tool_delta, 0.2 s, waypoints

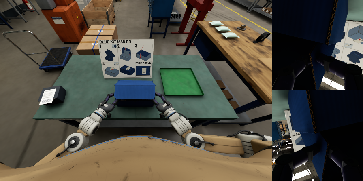R 107 486 304, -42 19 89, -90 -23 -38, 0, tips 0 -3 143, 0 9 147. L -117 488 303, 42 20 89, -90 23 37, 0, tips 0 5 143, 0 -7 147. Base. Head -2 56. Camera 615, 0 83 55, 100 0 0

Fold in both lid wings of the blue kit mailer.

R504500501500501500500t500519489i500459468 L501499500500501500500t500481490i500540469 B500500500
